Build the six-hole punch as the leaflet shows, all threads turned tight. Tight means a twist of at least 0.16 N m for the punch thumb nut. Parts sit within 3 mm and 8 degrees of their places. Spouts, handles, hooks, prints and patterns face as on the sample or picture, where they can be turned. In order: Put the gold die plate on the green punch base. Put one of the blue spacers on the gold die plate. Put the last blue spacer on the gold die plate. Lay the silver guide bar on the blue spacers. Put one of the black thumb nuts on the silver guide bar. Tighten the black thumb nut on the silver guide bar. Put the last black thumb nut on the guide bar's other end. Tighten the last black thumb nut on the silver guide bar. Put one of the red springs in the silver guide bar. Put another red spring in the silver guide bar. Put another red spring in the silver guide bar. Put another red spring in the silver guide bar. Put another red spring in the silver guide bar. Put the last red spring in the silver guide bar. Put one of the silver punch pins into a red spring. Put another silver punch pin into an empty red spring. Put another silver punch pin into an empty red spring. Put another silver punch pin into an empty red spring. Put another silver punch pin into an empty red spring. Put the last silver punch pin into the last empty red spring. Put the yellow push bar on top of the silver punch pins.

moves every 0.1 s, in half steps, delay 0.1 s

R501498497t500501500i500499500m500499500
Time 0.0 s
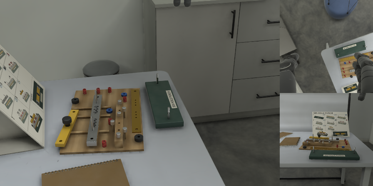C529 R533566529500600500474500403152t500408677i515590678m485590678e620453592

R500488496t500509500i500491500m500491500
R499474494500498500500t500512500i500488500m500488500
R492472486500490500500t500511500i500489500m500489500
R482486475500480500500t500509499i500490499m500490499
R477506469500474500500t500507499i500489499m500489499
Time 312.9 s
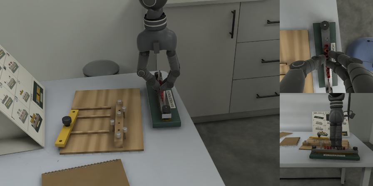C529 R510622487506600507600494494001t500488677i515513679m485509677e565483556

hold
hold
hold
R501496497
hold
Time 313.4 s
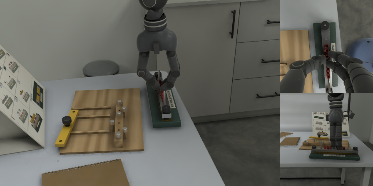C529 R510622487506600508600494494001t500488677i515513679m485509677e564482555

R499496498
hold
hold
R499498498
hold
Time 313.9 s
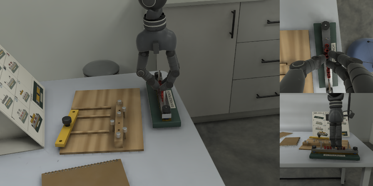C529 R509622487506600508600494494001t500488677i515513679m485509677e564482555

hold
hold
R499496498
hold
R499498498
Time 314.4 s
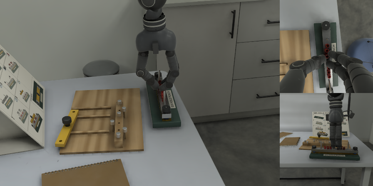C529 R509622487506600508600494494001t500488677i515513679m485509677e564482555

R499498498
hold
R499496498
hold
hold
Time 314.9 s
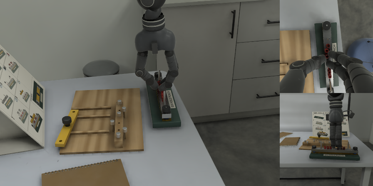C529 R508622487506600508600494494001t500488677i515513679m485509677e564483555

R501498497
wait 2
R504498498
hold
R505498498
R505498498
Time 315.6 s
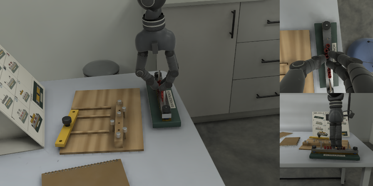C529 R509622487506600508600494494001t500488677i515513679m485509677e564483555

R506498499
R506498499
hold
hold
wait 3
R502498499
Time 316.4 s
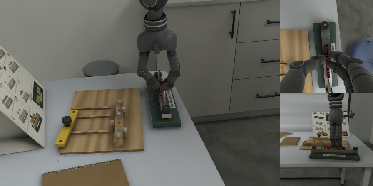C529 R510622487506600508600494494001t500488677i515513679m485509677e565483555

hold
R502500499
R501500497
hold
R501500497
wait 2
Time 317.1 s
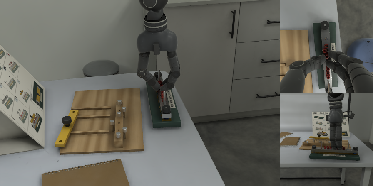C529 R510622487506600508600494494001t500488677i515513679m485509677e564483555

hold
hold
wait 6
R503498497
hold
hold
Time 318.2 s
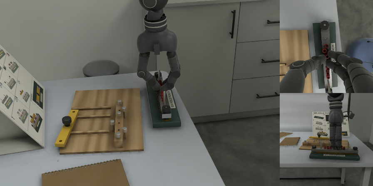C529 R510622487506600508600494494001t500488677i515513679m485509677e564483555

hold
R501496497
hold
R500496500497500499500
R500496500492500497500
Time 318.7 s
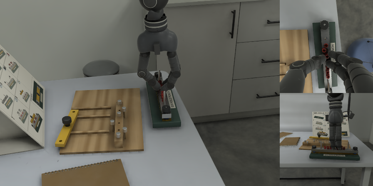C529 R510622486506600508600494494001t500488677i515513679m485509677e564483555

R500496500489500496500
R500496500491500495500
hold
hold
hold
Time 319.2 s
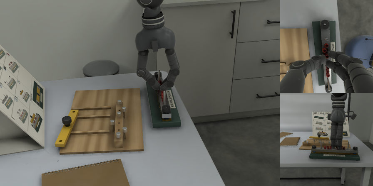C529 R510622487509600501599491495001t500488677i515513679m485509677e566485560

hold
R502498499
hold
R504498498
hold
R502498499
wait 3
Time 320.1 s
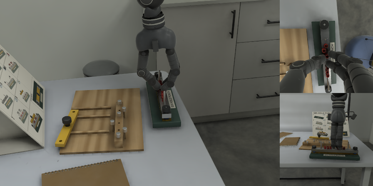C529 R510622487509600501599491495001t500488677i515513679m485509677e566485560

hold
R499498498
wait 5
R499498498
hold
hold
R502500499
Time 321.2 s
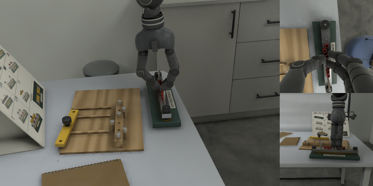C529 R509622487509600501599491495001t500488677i515513679m485509677e566485560

hold
R502500499
R501500497
hold
R501498497
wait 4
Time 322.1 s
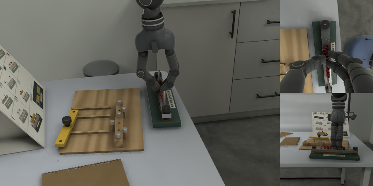C529 R510623487509600501599491495001t500488677i515513679m485509677e566485560

hold
Rt500501500i500497499
Rt500501500i500499500
Rt500499500i500501500m500501500
Rt500498500i500503500m500503500
Rt500496500i500504500m500505500
Rt500494499i500506499m500506500
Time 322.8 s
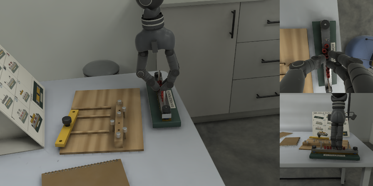C529 R510623487509600501599491495003t500486677i515514679m485510677e566485560

R502496499i500504500m500505501
Ri500502500m500504501
Rt500499500
R501498497i500499499
R501494497
R501482497m500501500
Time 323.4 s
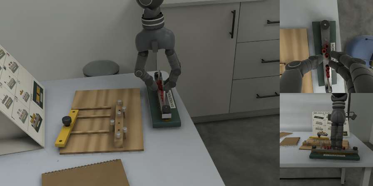C529 R510622487509600501599491495015t500481676i515519679m485517678e566485560

R498464495500502500500
R490446487
R476440471498506501500
R452454447499512503500
R436476430501516502500e464506429
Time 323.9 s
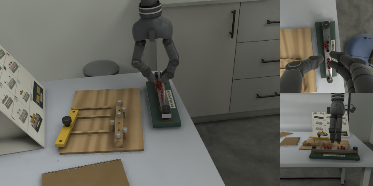C529 R507613484509600500599491493014t500481676i515518678m485518678e567481558

R426492419501516502500e455516415
R426500417499516503500e456524417
R429506420499516503500
R436514430500516504500
R452530447500512504500
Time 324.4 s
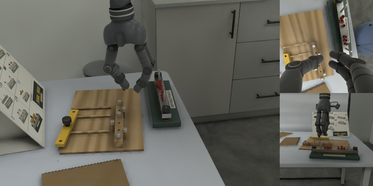C529 R488610465508600499597492478014t500481676i515518678m485518678e556484537

R469538466500508504500
R486536482
R495524494499502503500
hold
hold
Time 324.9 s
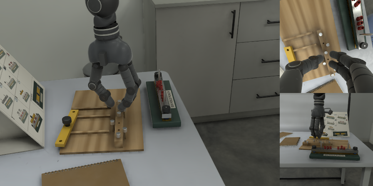C529 R480619457506600498596494472014t500481676i515518678m485518678e551493529

hold
R501498497
hold
hold
R502506499
R500518500
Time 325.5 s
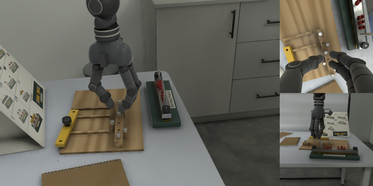C529 R480619456505600498596494472014t500481676i515518678m485518678e551493529

R500524500
R501522497
R503518497
R502514499
R502508499
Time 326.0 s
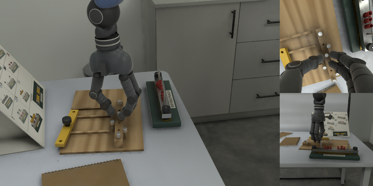C529 R480625456505600498596494472014t500481676i515518678m485518678e549497529

hold
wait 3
Rt500502500i500498500m500498500
Rt500505500i500496500m500496500
Rm500496500
Rt500505500i500496500m500495500
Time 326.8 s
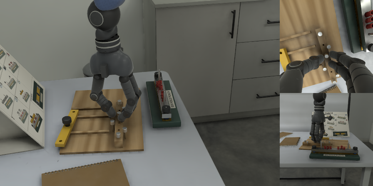C529 R480626457505600498596494472010t500484676i515516678m485515678e549498530

Rt500505500i500496500m500495500
Rt500505500i500495500
Rt500499500i500501500m500495500
Rt500502499i500498499m500499500
hold
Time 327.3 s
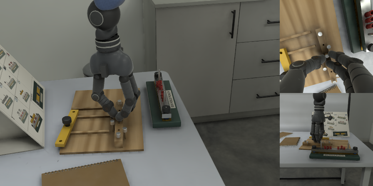C529 R480626457505600498596494472003t500487677i515514679m485509678e549497530

R501490497t500504499i500497499
R501476497t500503499
R503458501
R507444506e513462499
R521434523502496499500e522454519
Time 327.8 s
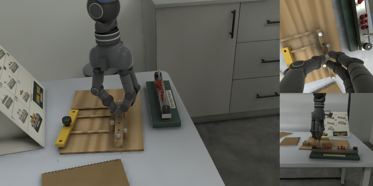C529 R480620457505600498596495472002t500488677i515514678m485510678e550495530

R537432543502490499500e530452543
R552448562499488498500e536458565
R561464571499488498500
R564476574499486498500
R564478574502486499500
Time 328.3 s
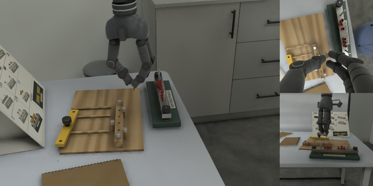C529 R492607471505600498598494480002t500488677i515514678m485510678e559482543

R561480573502488499500
R560486570501488497500e545480565
R550504557501490497500e534492551
R536524541501492497500e516510536
R519532522e501520522
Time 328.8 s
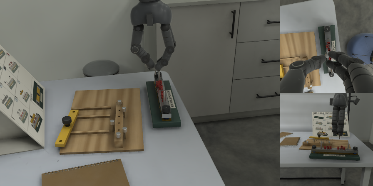C529 R507606489506600499599494491002t500488677i515514678m485510678e572476562

R509526509e493518510
R504514498e495512502
R503504497
hold
hold
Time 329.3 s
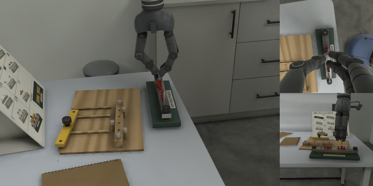C529 R509611491507600500599493492002t500488677i515514678m485510678e572479565

hold
hold
hold
R498496496
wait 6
R501500497
R499504498
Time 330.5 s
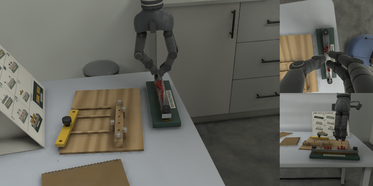C529 R508611491507600500599493492002t500488677i515514678m485510678e572479564

R497506499501500497500
R497504499
hold
R502498499500500500500
hold
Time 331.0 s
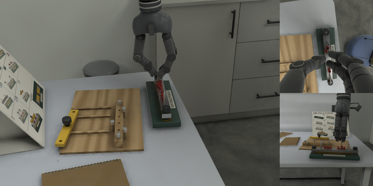C529 R508612491508600500599492492002t500488677i515514678m485510678e570480564

hold
Ri500495498m500499499
Rt500503499
R501500497
R502502499
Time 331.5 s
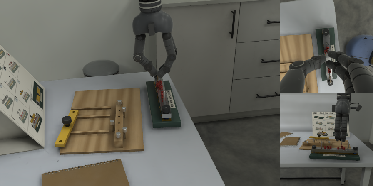C529 R508612491508600500599492492001t500488677i515514678m485509677e570480564

R502506499
R501506497
R501508497
R501508497
R502508499
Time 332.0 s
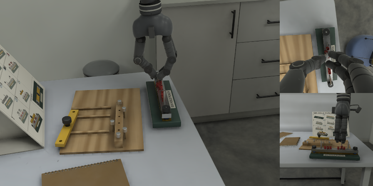C529 R508615491508600500599492492001t500488677i515514678m485509677e570481564

R502508499
R501506497
R501502497
hold
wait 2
R504498498
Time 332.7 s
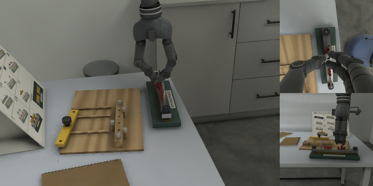C529 R508617491508600500599492492001t500488677i515514678m485509677e569483564

hold
R505498496
R506498495
R507498497
R507496497
